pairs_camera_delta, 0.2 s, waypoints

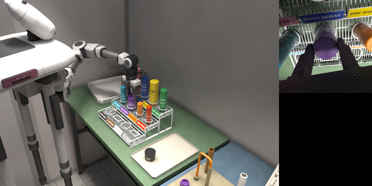R -46 19 1553, 0 86 51, 67 38 -64, 42. Base. Camera 958, 1 -86 -51

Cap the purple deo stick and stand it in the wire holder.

position x=+0 y=+1 z=+1 rotation rx=-0.1 ry=+0.0 rz=+0.1 grip=+13
